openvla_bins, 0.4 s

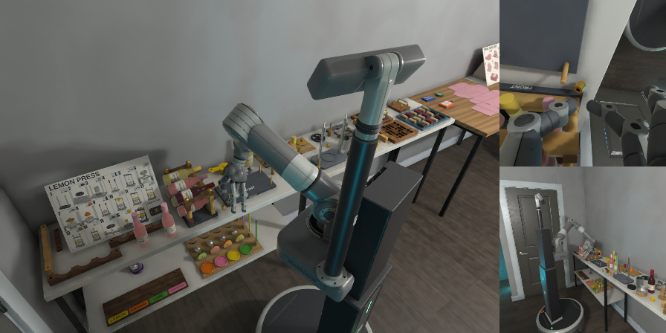R -109 143 1474, -32 89 33, 62 46 -64, 13, tips 0 -21 175, 30 101 174, 0 16 176, -30 100 174. Base. Camera 1906, -1 -79 -62

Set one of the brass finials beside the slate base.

139 108 141 141 92 84 12 128 131 128 128 144 117 128 126 129 128 144 118 128 128 128
